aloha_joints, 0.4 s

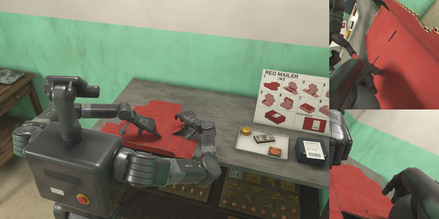R joints 48 35 -46 60 131 -44 -87, 627 -170 900, 38 54 -75, 39 64 66, 32, tips 15 13 124, 15 75 125, 7 44 74, -10 40 66, -22 39 60. L joints 72 21 -90 81 72 -38 -33, 539 -33 852, 39 2 -92, -5 100 0, 72, tips 14 13 122, 13 -104 124, 6 -44 75, -10 -40 66, -22 -39 60. Torso joints 316. Base. Camera -594 -537 1944, 75 28 -60, 33 -95 -3
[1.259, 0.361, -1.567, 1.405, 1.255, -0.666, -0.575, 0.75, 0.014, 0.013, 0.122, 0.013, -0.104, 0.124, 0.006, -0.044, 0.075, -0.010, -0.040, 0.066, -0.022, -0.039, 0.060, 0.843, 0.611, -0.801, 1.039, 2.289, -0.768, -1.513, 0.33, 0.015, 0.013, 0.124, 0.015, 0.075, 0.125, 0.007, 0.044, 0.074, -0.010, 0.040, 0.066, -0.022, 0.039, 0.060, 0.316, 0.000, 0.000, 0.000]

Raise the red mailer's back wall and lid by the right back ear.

[1.250, 0.350, -1.578, 1.381, 1.261, -0.671, -0.588, 0.59, 0.018, 0.007, 0.125, 0.019, -0.103, 0.125, 0.006, -0.044, 0.075, -0.010, -0.040, 0.066, -0.021, -0.039, 0.060, 1.036, 0.589, -0.993, 1.009, 2.104, -0.864, -1.339, 0.30, 0.015, 0.014, 0.124, 0.015, 0.069, 0.125, 0.007, 0.044, 0.075, -0.010, 0.040, 0.067, -0.021, 0.039, 0.060, 0.316, 0.000, 0.000, 0.000]
